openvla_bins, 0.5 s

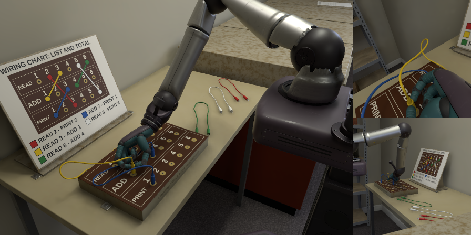R -124 150 812, 10 95 -29, -99 7 -12, 1, tips 18 36 106, 20 58 108, 7 45 63, -10 43 56, -22 42 51. Base. Camera 612, 0 -85 -52

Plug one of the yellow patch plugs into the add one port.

128 128 128 128 128 128 0 128 130 127 128 127 127 128 128 128 128 128 128 128 128 128 128 128 128
